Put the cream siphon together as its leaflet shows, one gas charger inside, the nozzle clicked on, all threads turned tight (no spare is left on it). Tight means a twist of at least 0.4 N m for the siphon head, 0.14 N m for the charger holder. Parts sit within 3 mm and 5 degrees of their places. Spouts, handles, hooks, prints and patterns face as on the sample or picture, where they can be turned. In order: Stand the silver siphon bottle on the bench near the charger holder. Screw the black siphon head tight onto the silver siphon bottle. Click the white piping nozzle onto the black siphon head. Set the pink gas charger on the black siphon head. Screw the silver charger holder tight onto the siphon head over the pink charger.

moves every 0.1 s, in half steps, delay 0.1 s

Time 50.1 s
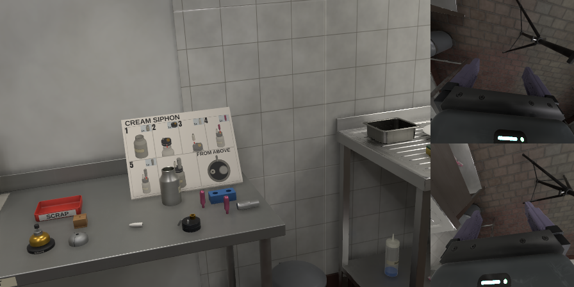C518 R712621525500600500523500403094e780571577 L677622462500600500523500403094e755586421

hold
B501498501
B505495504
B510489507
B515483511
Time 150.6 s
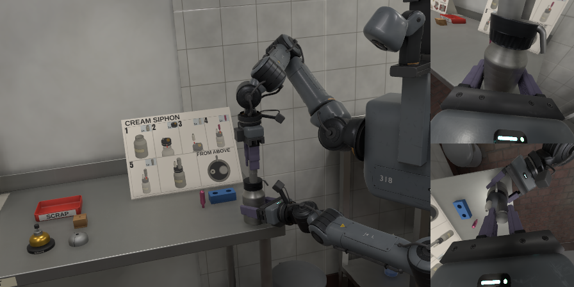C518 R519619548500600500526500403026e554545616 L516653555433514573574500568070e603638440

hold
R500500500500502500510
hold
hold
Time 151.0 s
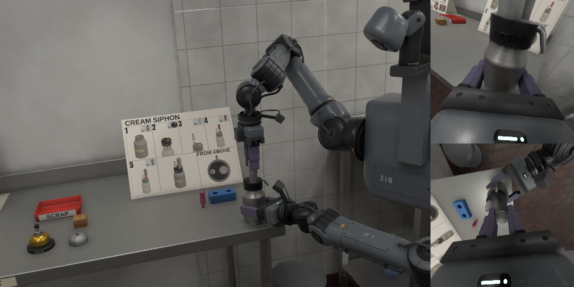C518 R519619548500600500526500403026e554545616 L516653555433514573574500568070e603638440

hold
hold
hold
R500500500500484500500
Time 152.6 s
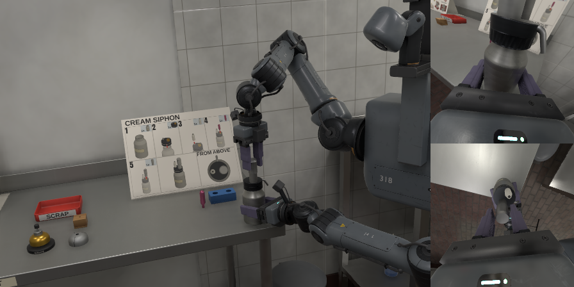C518 R519619549500600500572499570036e557542614 L516653555433514572573500568070e603638440

R500500500498390501500e491508504
R500500500498402501500
R500500500500426500500
R500500500500454500464
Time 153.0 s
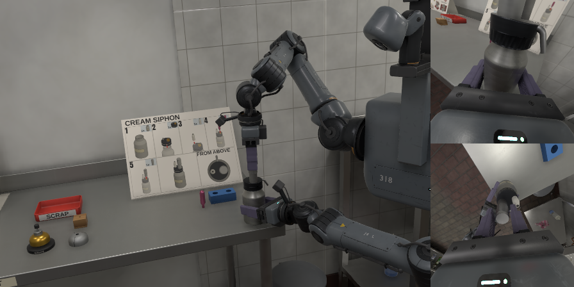C518 R519619549500600500503500600036e557542615 L516653555433514572573500568070e603638440

R500500500500480500500
hold
hold
hold
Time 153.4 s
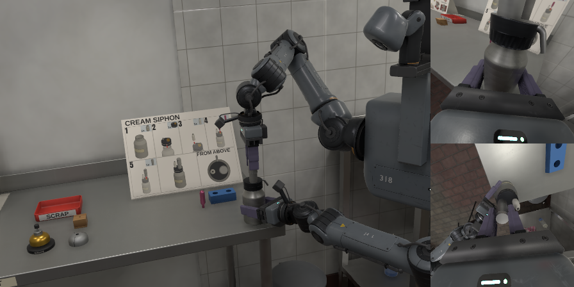C518 R519619549501600500489500599026e558541614 L516653555432514572573500568070e603638440

hold
R499500498500514500500
R499500498500538500500
R500500500500564500500
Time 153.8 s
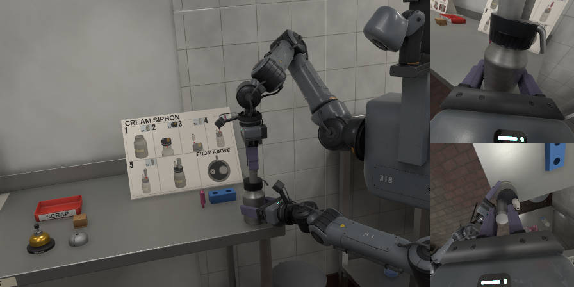C518 R519619548501600500496500600026e558542614 L516653555433514573574500567070e603638440

R500500500500586500500
R500500500500598500500
R500500500500600500500
R500500500500602500500
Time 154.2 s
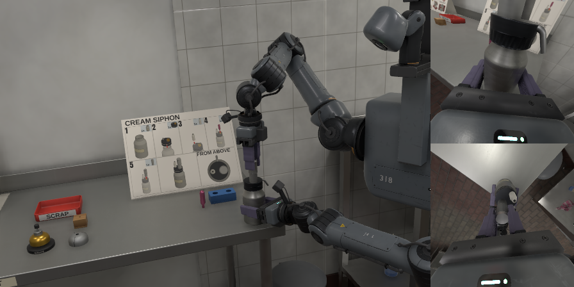C518 R519619548500600500558500582027e555543615 L516653555433514573574500567070e603638440

R500500500500600500500e500502500
R498500501500600500500e514490495
R498500501500602500500
R499500498500602500500
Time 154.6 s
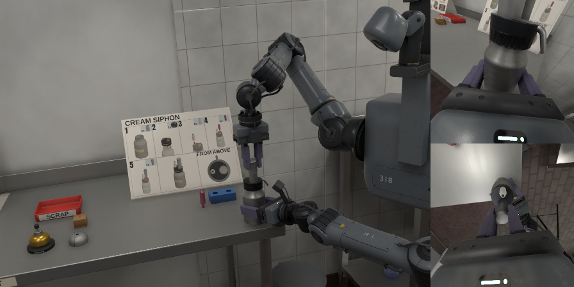C518 R519619549500600500598500520026e556544615 L516653555433515573574500568070e603638440

R500500500500602500500
R498500501500600500500e498506504
R498500501500600500500e516488496
R500500500500602500500
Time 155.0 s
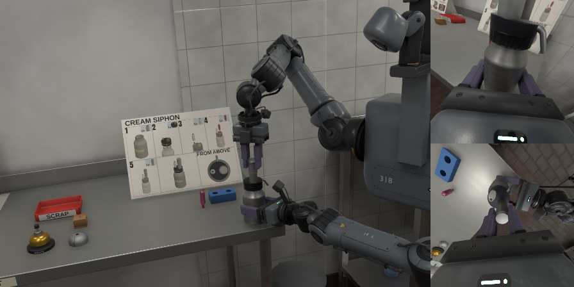C518 R519619548500600500585500447027e554545616 L516653555433515573574500567070e603638440

R500500500500600500500e500502503
R498500501500584500500
R500500500500558500500
R500500500500532500500
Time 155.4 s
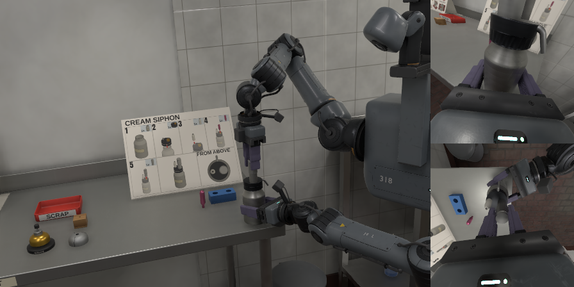C518 R519619549500600500534500406027e555544616 L516653555433515573574500567070e603638440

hold
hold
hold
hold
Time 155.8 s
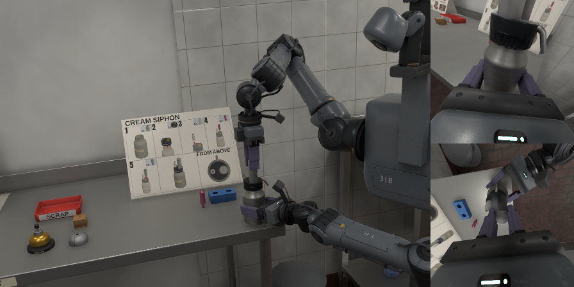C518 R519619549500600500526500403026e555545616 L516653555433514573574500568070e603638440

hold
R500500500500502500510
hold
hold
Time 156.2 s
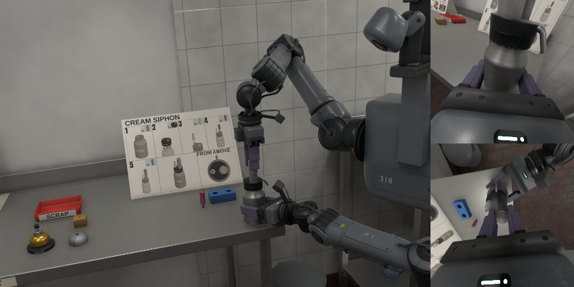C518 R519619549500600500526500403026e555545616 L516653555433514573574500568070e603638440

hold
hold
hold
R499500498500484500500
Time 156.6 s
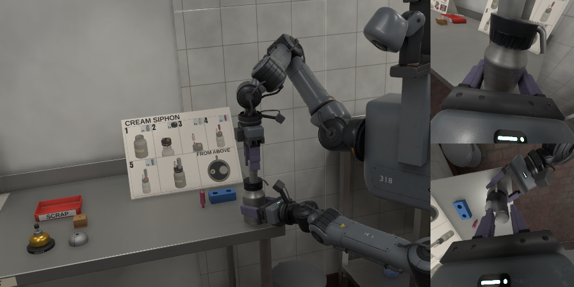C518 R519620549500600500525500403036e555545616 L516653555433514572573500568070e603638440

R500500500500458500500
R500500500500430500500
R500498500500406500500
R499498498500396500500
